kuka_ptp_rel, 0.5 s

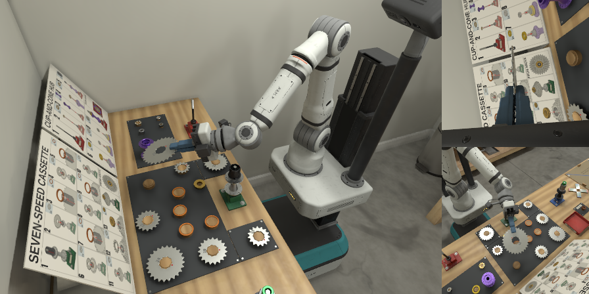R joints -22 5 124 -104 46 37, 608 51 191, 86 -41 -30, -27 11 -96, 1. Torso joints 320. Camera 721 701 762, -28 -70 -66, -94 35 3

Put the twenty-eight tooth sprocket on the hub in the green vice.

PTP_REL {A1 -18.83, A2 -2.67, A3 5.16, A4 10.16, A5 24.75, A6 2.53}
GRIP(0.0)
